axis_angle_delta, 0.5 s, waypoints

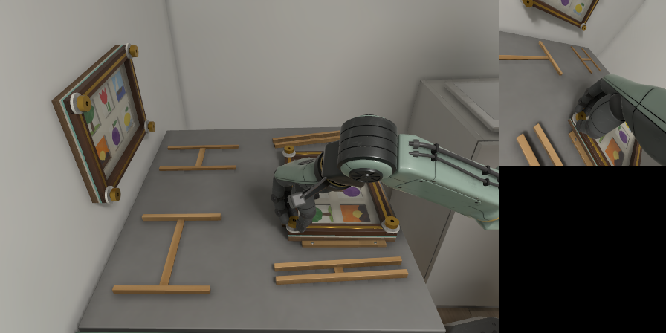R 509 395 831, 3 0 -100, 97 -26 3, 13, tips 14 39 148, 31 69 149, 9 74 150, -14 52 68. Base. Camera 186 765 1306, 63 -52 -58, -66 -75 -4

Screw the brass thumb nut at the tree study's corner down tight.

position: 0.1 -0.2 0.0; rotation: -0.02 0.00 -1.00 3.3; gripper: 0.0; thumb: 1.6 2.3 -0.7; index: -0.2 -0.6 -0.2; middle: -0.1 -1.3 -0.6; ring: 0.0 0.0 0.0
base: 0.0 0.0 0.0
